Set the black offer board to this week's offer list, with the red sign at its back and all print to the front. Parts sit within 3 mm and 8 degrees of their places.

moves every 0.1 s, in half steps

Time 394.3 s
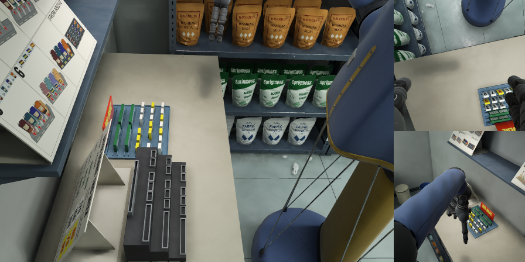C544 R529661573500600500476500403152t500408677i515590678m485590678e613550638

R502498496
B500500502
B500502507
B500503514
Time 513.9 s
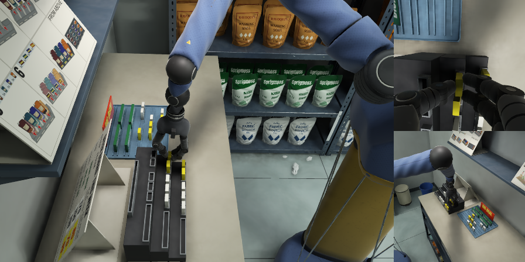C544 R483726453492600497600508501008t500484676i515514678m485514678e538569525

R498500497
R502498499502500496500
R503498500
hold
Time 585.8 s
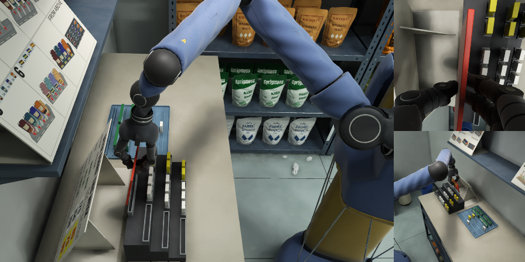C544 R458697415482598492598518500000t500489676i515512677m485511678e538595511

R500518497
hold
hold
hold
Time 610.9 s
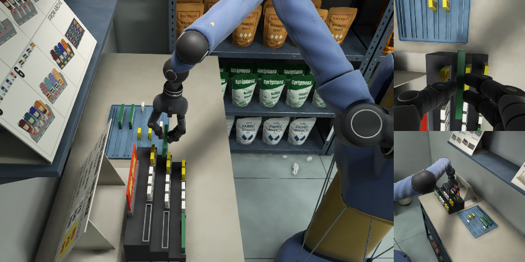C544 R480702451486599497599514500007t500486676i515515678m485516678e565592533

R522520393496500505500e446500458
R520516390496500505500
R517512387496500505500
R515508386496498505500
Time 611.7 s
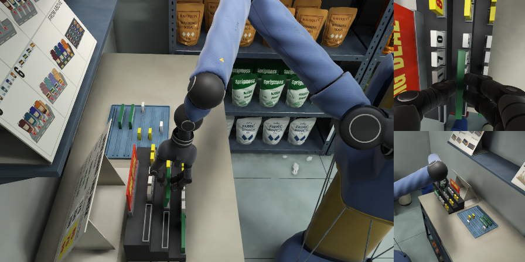C544 R485707404479598494598521500007t500486676i515515678m485516678e537595509

R507512400498500504500
R507524412498500504500
R506538435
R504546459497500502500
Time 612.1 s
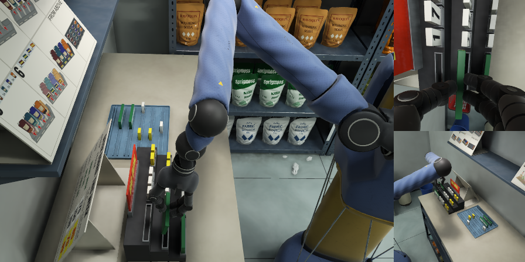C544 R486712386477597494597523500007t500486676i515515678m485516678e524600494

R504544482
R504534495
R506518501
hold
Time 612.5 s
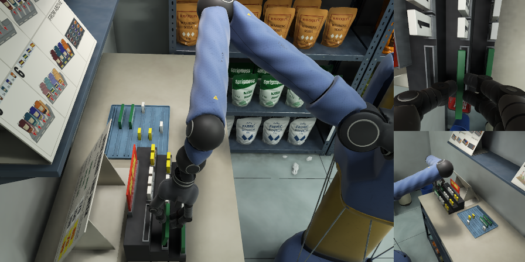C544 R486721383476597493597524499007t500486676i515515678m485516678e520605491

R503496500
hold
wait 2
R504496502
hold
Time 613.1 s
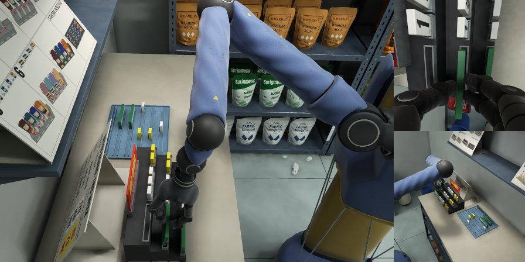C544 R486721383476597493597524499007t500486676i515515678m485516678e520605492

R502496503
hold
hold
hold
R503504500499500498500
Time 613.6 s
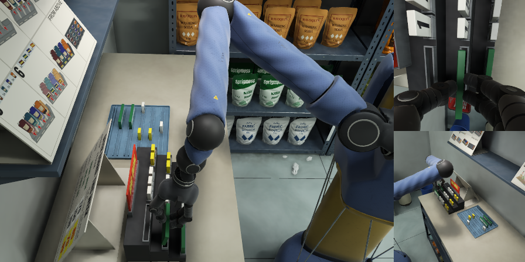C544 R486721383476597493597524499007t500486676i515515678m485516678e520605492

R504512499500502497500
R506510501500504497500
R507502500
R507498502499504498500
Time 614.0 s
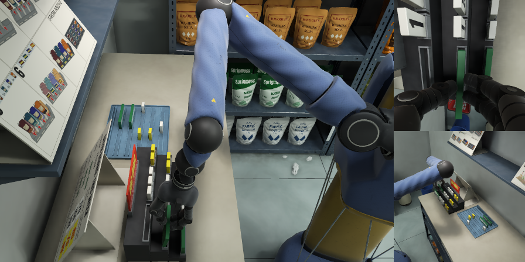C544 R486723383478597493598522497007t500486676i515515678m485516678e519606491

R505500504499504496500
R500500507500500490500
R495502506502496483500
R491502504504496479500
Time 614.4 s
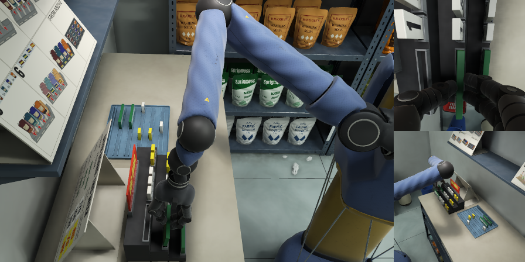C544 R486724384487599494599513498007t500486676i515515678m485516678e519607492

R492504499506496478500
R492506496508498481500e481502462
R494508495509498486500e483492455
Re490494467
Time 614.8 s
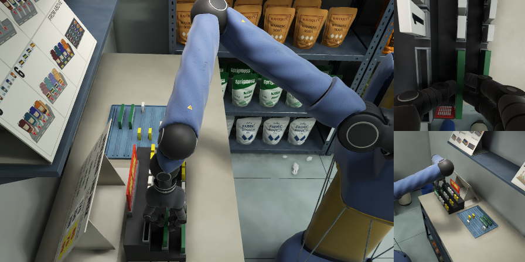C544 R484726383500600499600500500007t500486676i515515678m485516678e515607485

hold
R504496502500500500500
hold
R503498500
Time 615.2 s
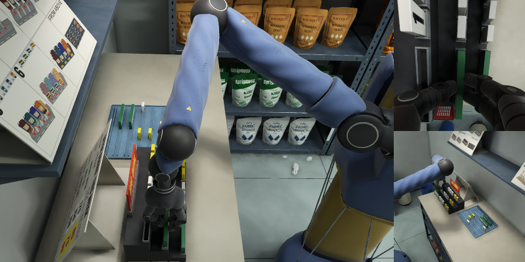C544 R484726383500600500600500500007t500486676i515515678m485516678e515607484

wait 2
Rt500505498i500495498m500496498
Rt500501500i500499500m500499500
Rt500499500i500502500m500502500
Rt500497500i500503500m500503500
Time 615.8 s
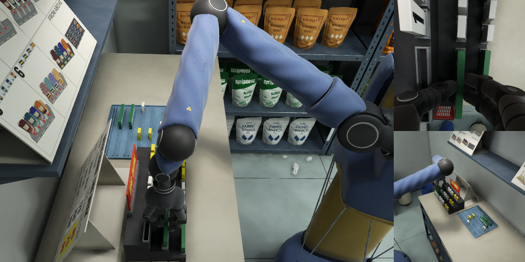C544 R484726383500600500600500500010t500484677i515516678m485517678e515607483

Rt500496500i500504500m500504500
Rt500493500i500505500m500505500
Rm500503500
hold
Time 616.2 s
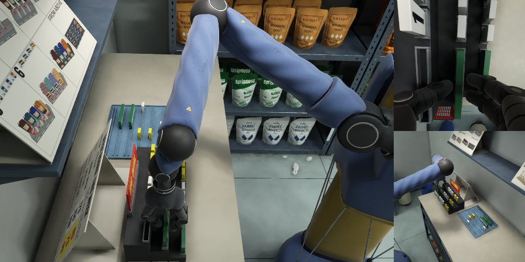C544 R484726383500600500600500500022t500477677i515521678m485522678e515607484

hold
hold
R503488500
R502470503e512478499
R504460515e524460505
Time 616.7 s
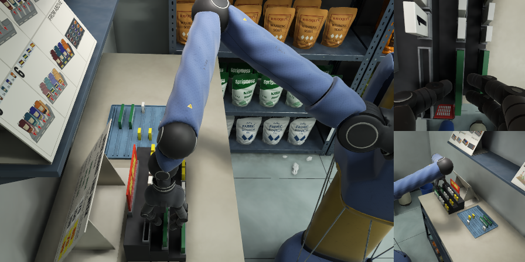C544 R484722384500600500600500500023t500477677i515522678m485522678e516605484

R506462535e531462522
R511470564
R511476592
R511476607
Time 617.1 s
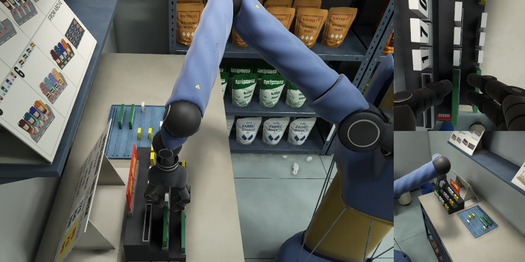C544 R486717398500600499600500500023t500477677i515522678m485522678e526597493

R514478612
R515478614
R513478613
R509478616
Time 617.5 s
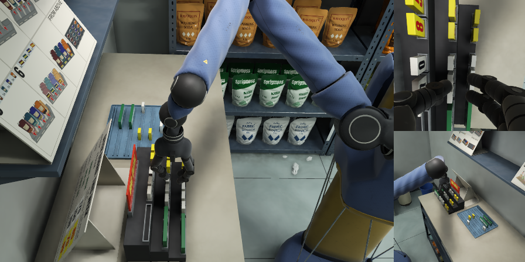C544 R488713422499600499600501500023t500477677i515522678m485522678e542590510

R505482616
R498486617
R489490616
R479496611
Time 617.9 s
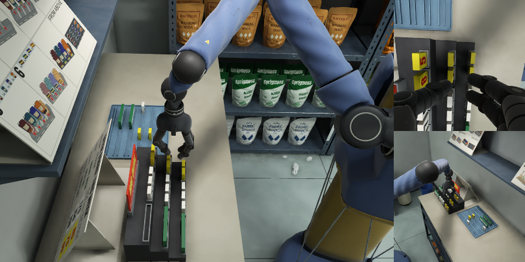C544 R487711447500600499600500500023t500477677i515522678m485522678e557586522

R467502610
R457510603502498499500
R445516597
R436522588
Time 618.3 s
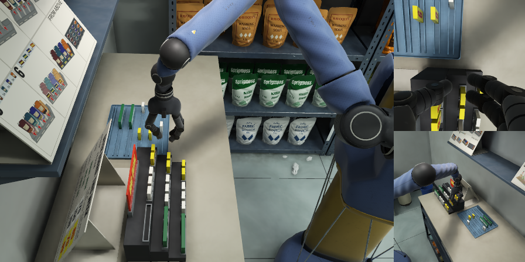C544 R477714468501600499600499501023t500477677i515522678m485522678e563586526

R427526583
R425528579
R425528577
R425526579502500503500
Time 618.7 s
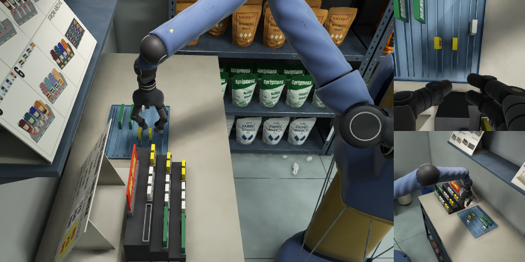C544 R461720486501600499600499501023t500477677i515522678m485522678e558589525

R425526579
R426524581e451536485
R426524581e447540483
R426522581e444540479
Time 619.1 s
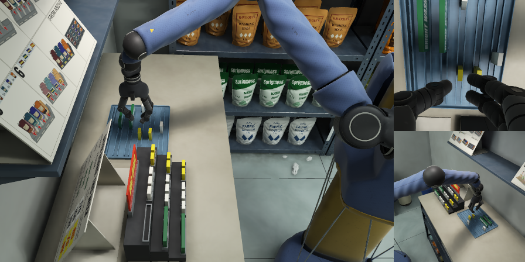C544 R446726504501600499600499501023t500477677i515522678m485522678e550595522

R426520581e439532466
R429518579e438534461
R435518574
R444518562
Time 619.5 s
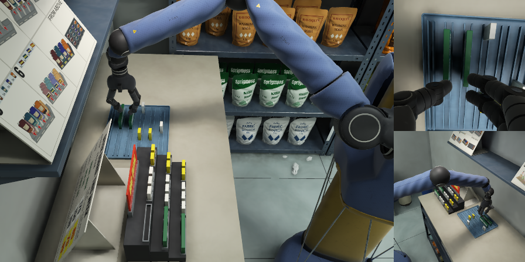C544 R431730521501600499600499501023t500477677i515522678m485522678e539600516

R456516548
R471518532
R485522514
R497518502
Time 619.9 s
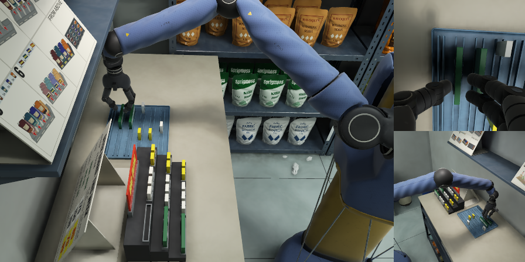C544 R426735527501600499600499501023t500477677i515522678m485522678e533606514

R500508497
hold
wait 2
R502498499
hold
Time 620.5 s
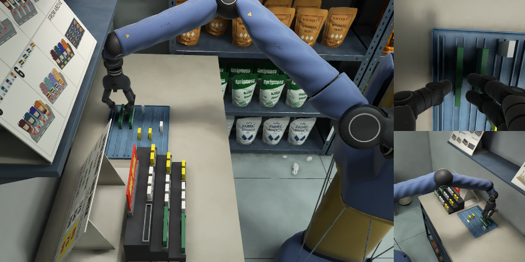C544 R426736527500600500600500501023t500477677i515522678m485522678e533607514

R502498496
hold
hold
hold
R500514497503500500500
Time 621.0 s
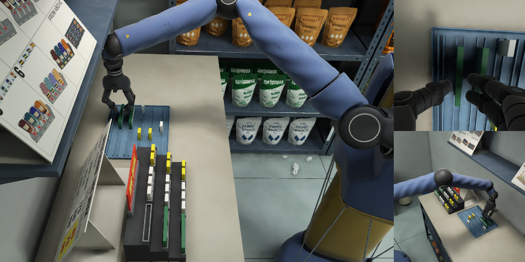C544 R426736527500600500600500501023t500477677i515522678m485522678e533607514

R498530497
R499534496
R500520500
R504508499
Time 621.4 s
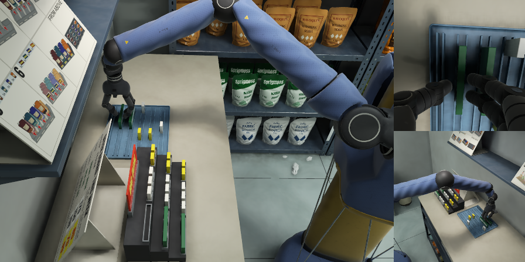C544 R425742526500600501600500501023t500477677i515522678m485522678e531610514

hold
R503496498
hold
hold
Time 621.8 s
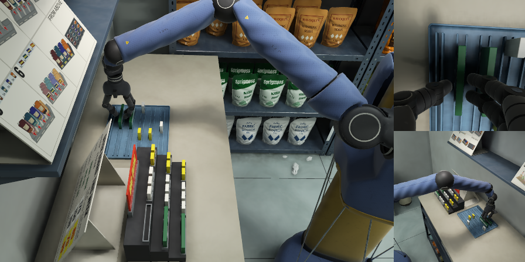C544 R425743526500600501600500501023t500477677i515522678m485522678e531610514

Rt500506500i500494500m500495500
hold
Rt500506500i500494500m500495500
Rt500506500i500494500m500495500
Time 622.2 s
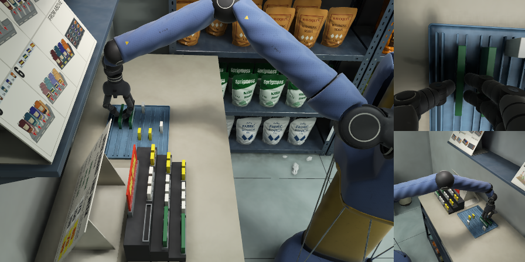C544 R425743526500600501600500501012t500482677i515516679m485517678e531610514

Rt500506500i500494500m500495500
Rt500501499i500498499m500499500
Rt500505497i500495497m500497498
Rt500508496i500493496m500494497
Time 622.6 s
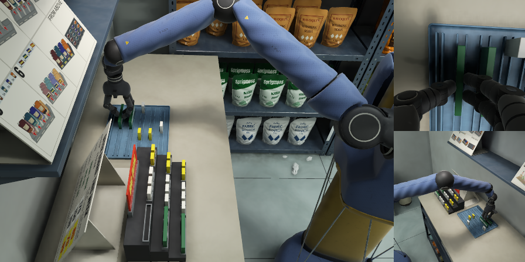C544 R425743526500600501600500501008t500484677i515515678m485515678e531610514

R502492499500500503500t500511496i500491497m500493497
R504472499i500492497
R507452500499500508500
R514444499493500520500
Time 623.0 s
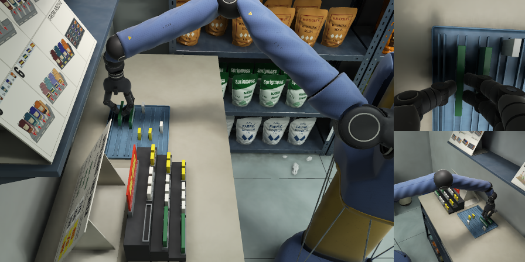C544 R425737526496600500600504501007t500485677i515515678m485515678e534607516

R523442498489502528500e589486588
R533442490489502528500
R536440475490500523500
R541434454494500512500
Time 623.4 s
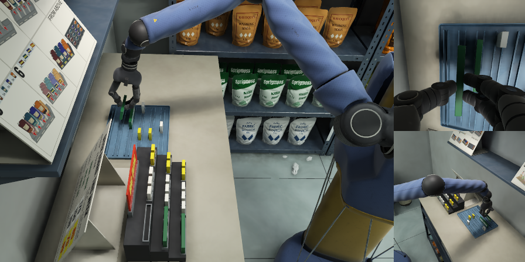C544 R431725523477597493597523500007t500485677i515515678m485515678e555601532

R547430437498500504500
R555434423
R561442421
R564450419
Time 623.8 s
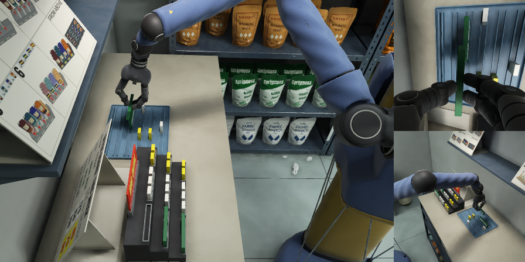C544 R443712508476597494597524499007t500485677i515515678m485515678e567591534

R565456416e526480501
R565462413
R565466413
R565468411e512494503
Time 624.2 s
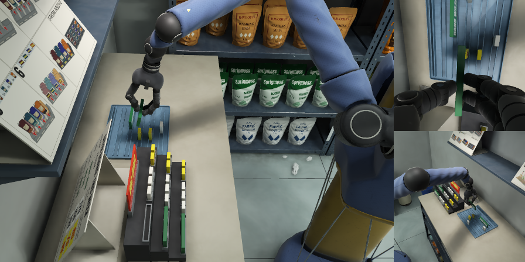C544 R456705490476597494597524499007t500485677i515515678m485515678e575585534

R563470407e502532526
R560472407e485572546
R555474406e469580541
R549474403e463546510
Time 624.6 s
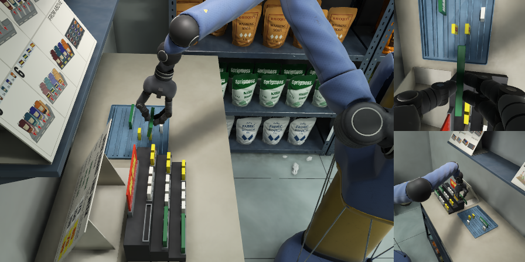C544 R468699471476597493597524499007t500485677i515515678m485515678e576595542

R547474397e461510484
R544476392
R538478391
R528482391
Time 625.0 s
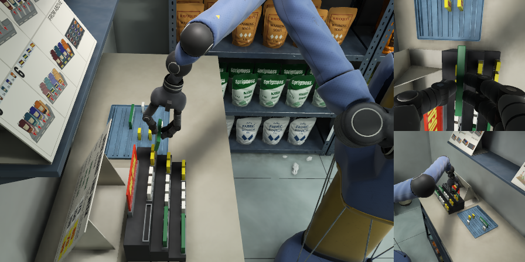C544 R476694449476597494597524499007t500485677i515515678m485515678e569594537

R522486393
R514490402
R510490410e447492450
R504492409e450482440
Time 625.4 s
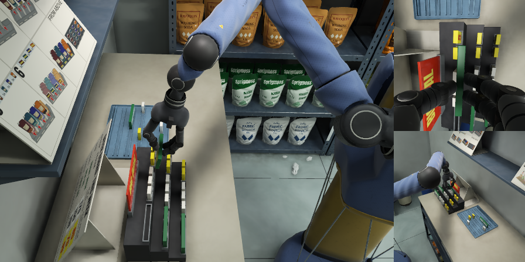C544 R478693429477597494597523499007t500485677i515515678m485515678e558592527

R500492400e440486430
R494496392
R489500388
R487506390
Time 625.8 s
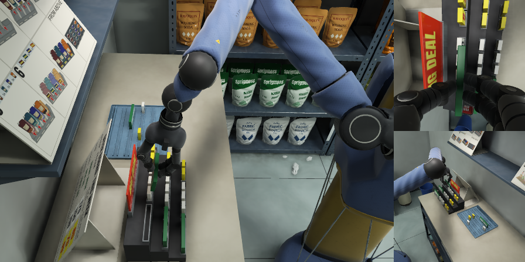C544 R476693407477597494597523499007t500485677i515515678m485515678e544589511

R489510393
R490520400
R491532409
R493546428
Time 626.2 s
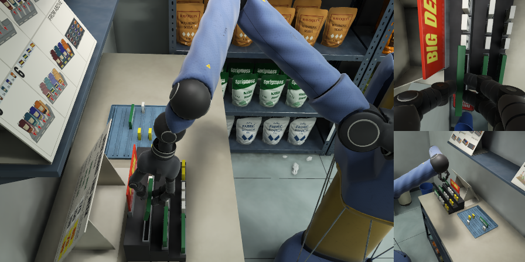C544 R473699386477597494597523499007t500485677i515515678m485515678e529592494

R497552452
R499548476
R504538492
R506524501
